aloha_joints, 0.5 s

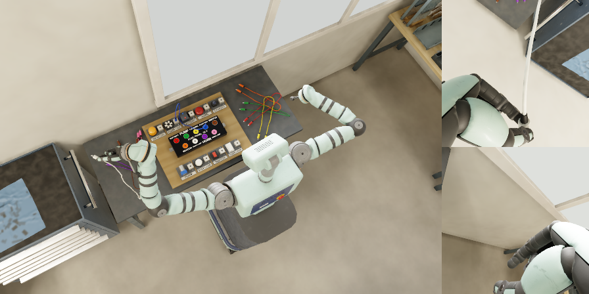R joints 118 121 -108 130 -149 104 -146, 358 -500 1061, -17 -19 -97, 77 -64 0, 11, tips 13 23 104, 13 55 105, 5 37 63. L joints 146 98 -79 80 107 -138 -44, 354 601 1485, 21 98 -5, -62 17 76, 1, tips 13 -30 104, 13 -49 106, 5 -38 53. Torso joints 243. Base. Camera -148 458 2694, 26 -22 -94, -47 -88 7
[2.548, 1.715, -1.386, 1.405, 1.875, -2.416, -0.759, 0.01, 0.013, -0.030, 0.104, 0.013, -0.049, 0.106, 0.005, -0.038, 0.053, 2.052, 2.113, -1.887, 2.266, -2.607, 1.810, -2.544, 0.13, 0.013, 0.023, 0.104, 0.013, 0.055, 0.105, 0.005, 0.037, 0.063, 0.243, 0.000, 0.000, 0.000]

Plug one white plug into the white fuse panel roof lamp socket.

[2.549, 1.715, -1.386, 1.404, 1.875, -2.417, -0.759, 0.00, 0.014, -0.052, 0.094, 0.018, -0.024, 0.094, 0.005, -0.038, 0.052, 2.052, 2.114, -1.887, 2.266, -2.607, 1.810, -2.544, 0.13, 0.013, 0.023, 0.104, 0.013, 0.056, 0.106, 0.005, 0.037, 0.063, 0.243, 0.000, 0.000, 0.000]
